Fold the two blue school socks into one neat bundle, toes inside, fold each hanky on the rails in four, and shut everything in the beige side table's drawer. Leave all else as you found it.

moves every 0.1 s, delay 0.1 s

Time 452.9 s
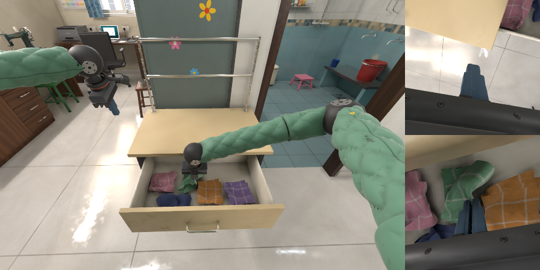C540 R490669372497598519600503502002e610570354 L414590391500597524502524403000e321531292 E500539

R489477492496500499500
R489478492496500499500
R490477492496500499500
R491477492496500499500
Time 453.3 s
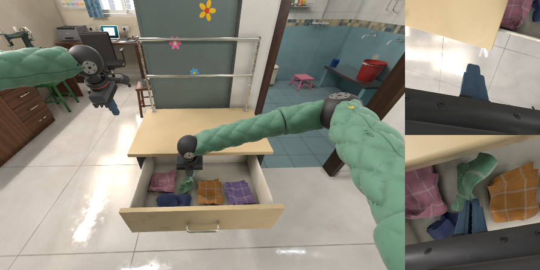C540 R485660369498599514600501502002e606566356 L414590391500597524502524403000e321530292 E500539

R494477493496501499500
R496476494496501499500
R498476495496500500500
R498476495496499500500
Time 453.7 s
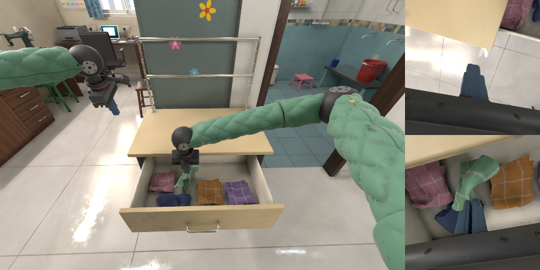C540 R483650366499600508600501501002e605561356 L414590391500597524502524403000e322530292 E500539

R499475495496500500500
R499475496496500500500
R500477496496500500500
R500480497497500500500e498492501
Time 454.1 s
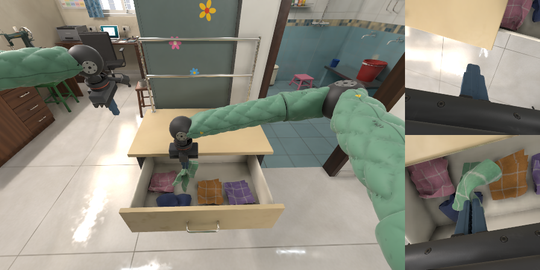C540 R482641365499600502600501502002e605557356 L414590391500597524502524403000e321530292 E500539

R500484498498500500500
R501488498
R501493498499500500500
R501497499
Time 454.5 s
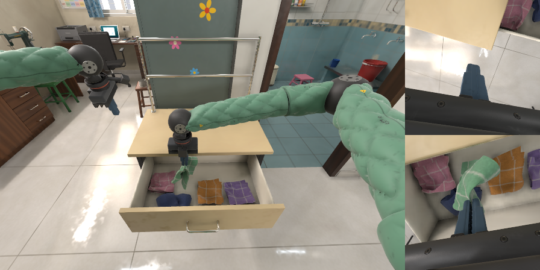C540 R482636364500600500600500502002e605554356 L414590391500597524502524403000e321530292 E500539

hold
hold
hold
hold
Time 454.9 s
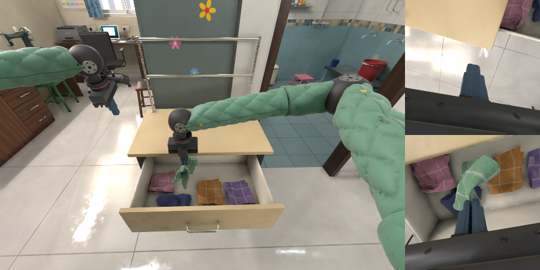C540 R482636364500600500600500502002e605554356 L414590391500597524502524403000e321530292 E500539

hold
R501493499
R501486499499500500500
R501477500497500500500
R501470501496500500500
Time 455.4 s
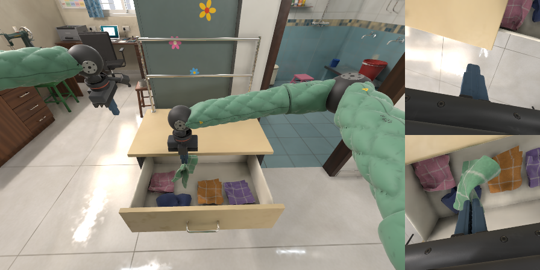C540 R482631364500600498600500502002e606552356 L414590391500597524502524403000e321530292 E500539

R502465503496500500500
R502464505495500500500
R503467507495500500500e497489500
R503469509494500500500e498490500
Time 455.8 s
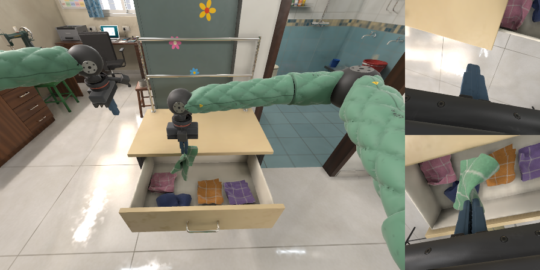C540 R482617367500600491600501502002e607546355 L414590391500597524502524403000e321530292 E500539

R503472512494500500500
R503475516493500500500
R504477523493500500500
R504479529492500500500
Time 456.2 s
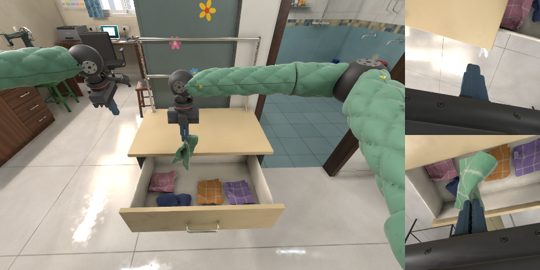C540 R484607374500598482600501502002e607543355 L414590391500597524502524403000e321530292 E500539

R504482532492500500500
R504486533493500499500
R504491533493500499500e482504506
R503495533493500500500e479505507
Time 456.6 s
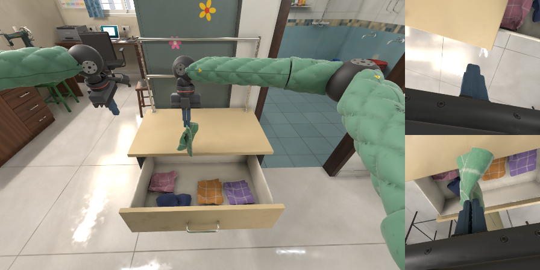C540 R485601388500595470600500502002e602543357 L414590390500597524502524403000e321530292 E500539

R502498532493500500500
R503500532494500500500
R502501529494500500500
R502501526495500500500
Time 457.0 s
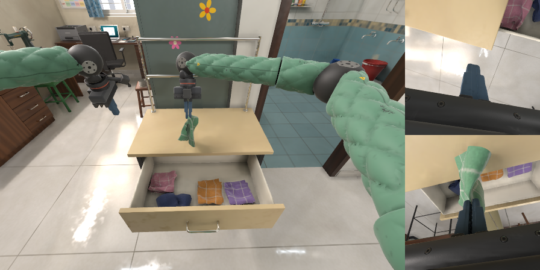C540 R486601402500592460600500502002e595546359 L414590390500597524502524403000e321530291 E500539

R502500519496500500500
R502500512498500500500 L501498498
R501500506
R501499501500500500500
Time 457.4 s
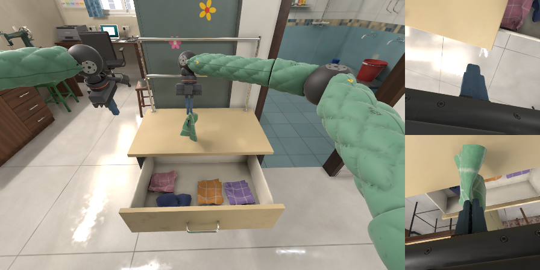C540 R486602408500590457600501501002e591548360 L414590390500597524502524403000e321530291 E500539

hold
hold
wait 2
R501499499
R502500500500500501500
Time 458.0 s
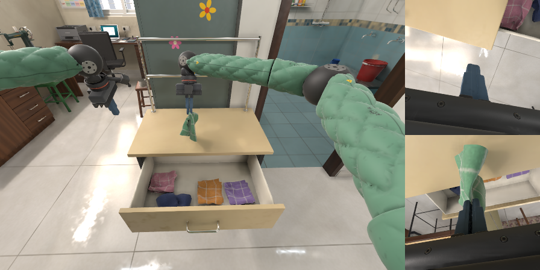C540 R486602408500590457600500501002e591548360 L414590390500597524502524403000e321530291 E500539

R503502501500501502500
R506504503500501503500
R508506504500502504500
R510508504500503505500
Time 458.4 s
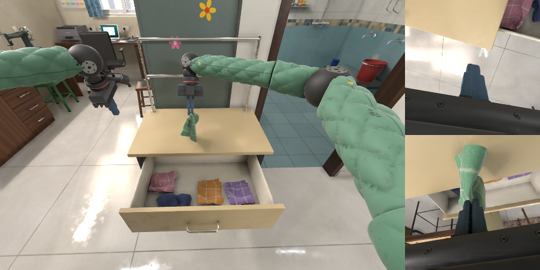C540 R488604410496590456600504500002e594550359 L415590390500597524502524403000e322530291 E500539

R511509503500503506500
R512509502501503507500
R514508502501503507500
R515506502502503507500e513510497
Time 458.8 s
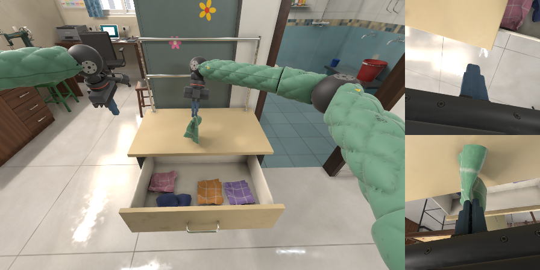C540 R493609411486590458599513496002e602555357 L414590390500597524502524403000e321530291 E500539

R515506501502503506500
R515506501502503507500
R516506501501503507500
R516506501501503507500
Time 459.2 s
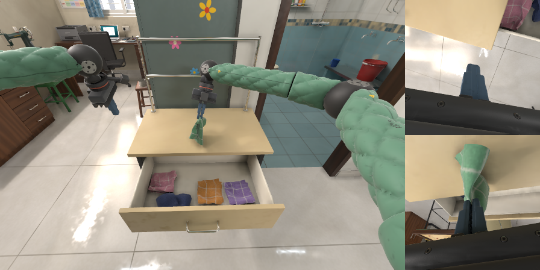C540 R498611412476589461597523492002e611558354 L414589390500597524502524403000e321530291 E500539

R516507500502503507500
R516508500503503506500
R514507499504502506500
R514508500504502506500
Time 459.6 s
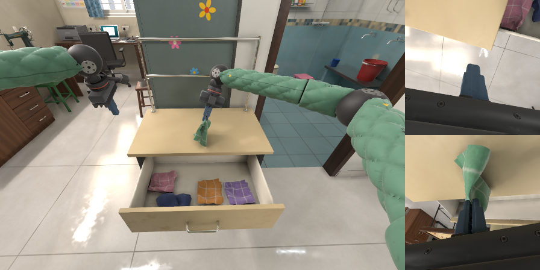C540 R504615412467588465594531490002e620563350 L414589390500597524502524403000e321530291 E500539

R514509499504502506500
R514509499505502506500
R514509499505502506500
R514510499505502506500
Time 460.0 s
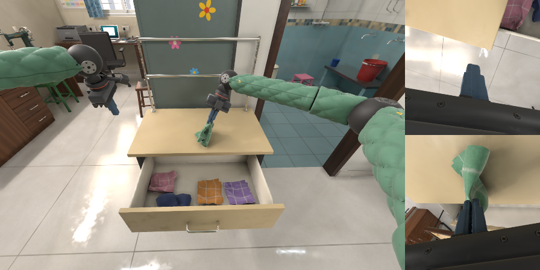C540 R510620412459587472591540489002e629568344 L414589390500597524502524403000e321531291 E500539

R514509499504502506500
R513510499505501505500
R513511500505501504500e509509493
R513511500506501502500
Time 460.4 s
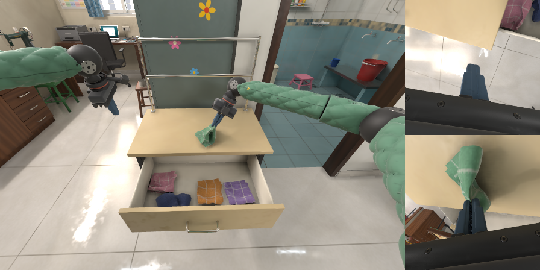C540 R515625413452585479588547491002e636572339 L414590390500597524502524403000e321531291 E500539

R514512500507501501500
R513513499507500500500
R513513499507500500500
R512513499507500500500
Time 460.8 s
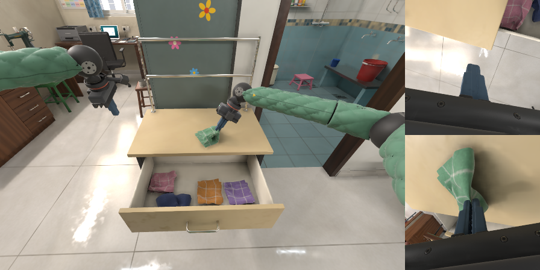C540 R520630413452587487588548495002e641573335 L414590390500597524502524403000e321531291 E500539

R511512499507500500500
R511511499506500500500
R509509499505500501500
R507507499
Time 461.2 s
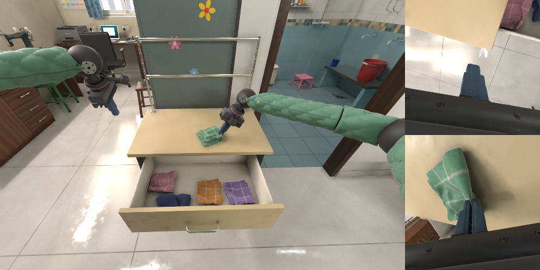C540 R524636413452587495588548499002e645576332 L414590390500597524502524403000e321531291 E500539

R504504500502500500500
R502502500
R501500499501500500500
hold
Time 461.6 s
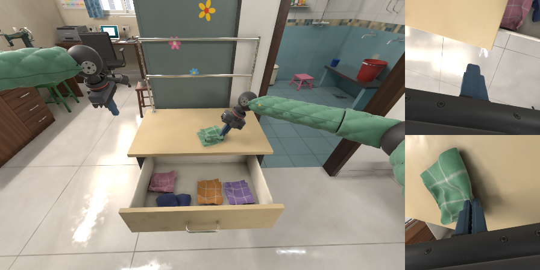C540 R525637413452588496588548500002e646576331 L414590390500597524502524403000e321531291 E500539

R501498499
L502499499
L505500499
L510502500500499499500
L516505501499498498500
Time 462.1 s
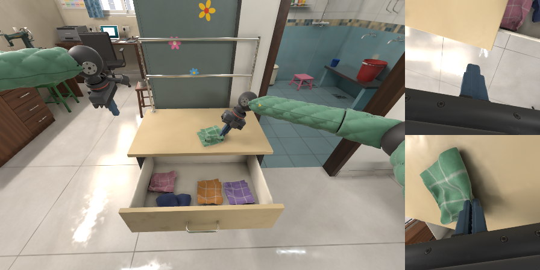C540 R525637413452587497588548500002e646576331 L415590391500597524502524403000e321531293 E500539

L521508502498498497500
L527511502497498497500e515497525
L530512502497498496500
L532512503498497496500
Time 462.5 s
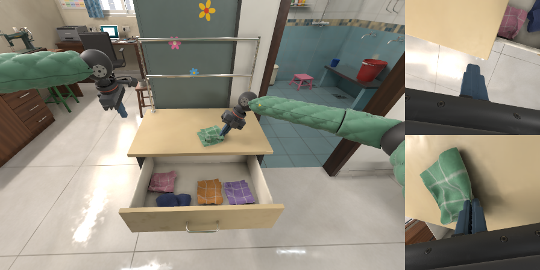C540 R525637413452587497588548500002e646576331 L424595392504598520506520402000e326530300 E500539

L533512503498497496500
L534513503497498495500
L533513503497498495500e521502529
L533513504497497495500
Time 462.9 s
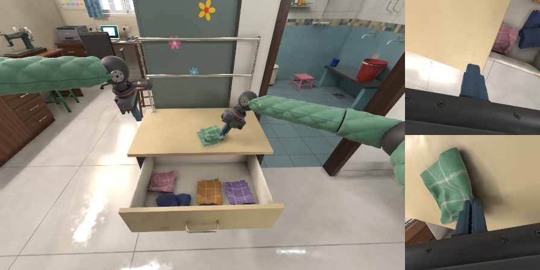C540 R525637413452587497588548500002e646576331 L437600393509598517510516402000e332530310 E500539

L533512504497497496500
L532512503497498496500
L534512503497498495500e522506527
L533512504498497495500
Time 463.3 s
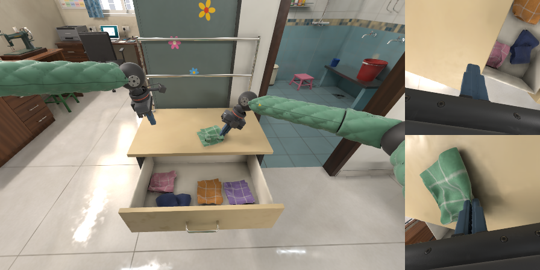C540 R525637413452587497588548500002e646576331 L451606395515598512515510402000e340532319 E500539

L532512504498497496500
L532512504497498496500
L534511505497498497500e526509527
L535511505498498497500e530507528
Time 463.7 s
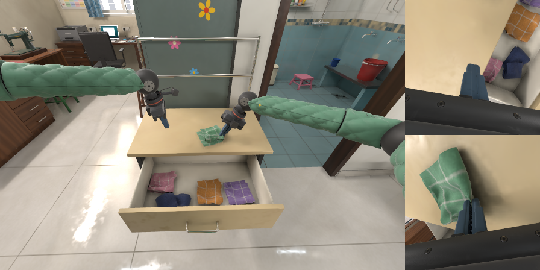C540 R525637413452587497587548500002e646576331 L464612397520598509519505402000e349535329 E500539

L535509505498499498500e529506526
L536510506498499497500e530509526
L537510506498498497500
L536510506498498497500
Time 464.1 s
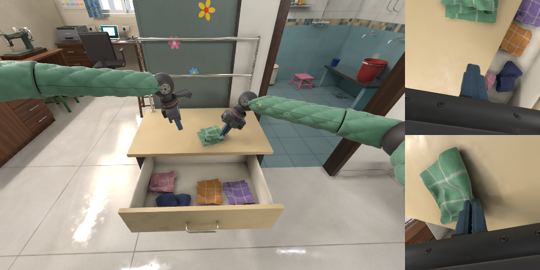C540 R525637413452587497587548500002e646576330 L479617400523597506521501402000e359536338 E500539

L534510506497499498500
L532510506497499498500e529514521
L532511505498498497500e530513520
L528513504498498497500e526515517
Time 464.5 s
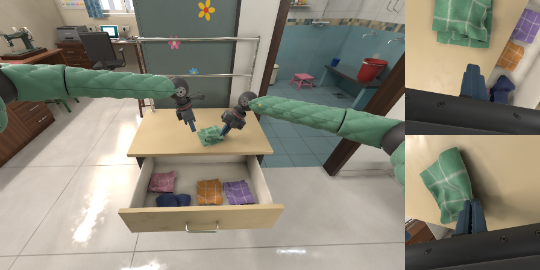C540 R525637412452587497587549500002e646576330 L494622402526597502523496403000e371540346 E500539

L525515503498498498500e525518516
L521516503499499498500e523517514
L518519502499499498500
L513522501
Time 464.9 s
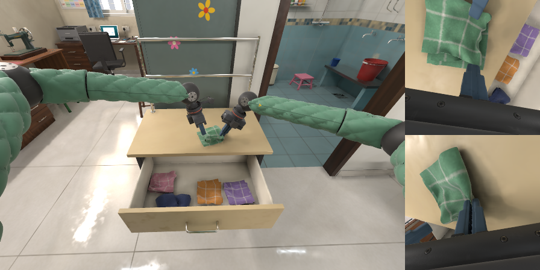C540 R525637412451587497587549500002e646576330 L504629404529596500525493404000e378545350 E500539

L510522501
L505518500
L503511499
L502505499
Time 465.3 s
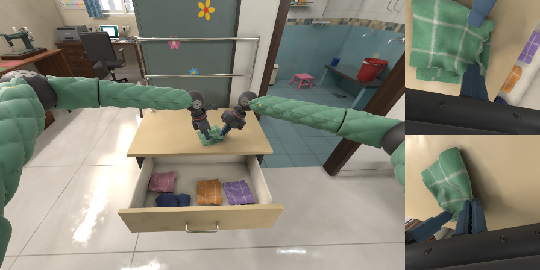C540 R525637412451587497587549500002e646576330 L508638405529596500526492404000e382550352 E500539

hold
hold
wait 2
L498498499
L497498499
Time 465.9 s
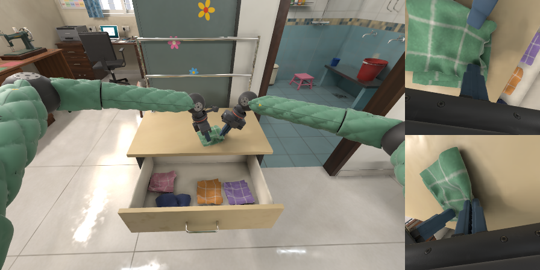C540 R525637412451587497587549500002e646576330 L508639405529596500526492404000e382550352 E500539

L497498499e504503502
Le504503502
hold
hold
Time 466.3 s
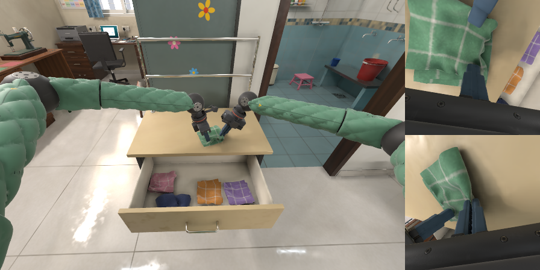C540 R525638412451587497587549500002e646576330 L508639405529596500526492404000e382550352 E500539

L499499499
hold
L499500499
L500500499
hold
